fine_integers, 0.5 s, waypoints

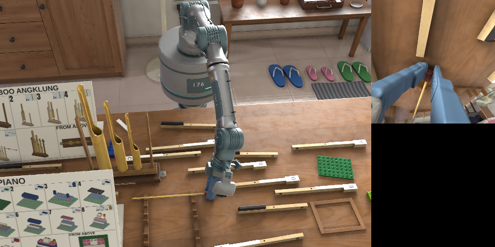R 808 -165 755, 18 -28 -94, 95 -18 24, 14. Base. Camera 1542 -446 1959, -66 17 -73, 26 96 -1
80831,-16527,75492,21778,17581,-480,1405,0,0,0

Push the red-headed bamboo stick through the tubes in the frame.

80831,-16481,77878,21782,17574,-484,8,-5,16,0
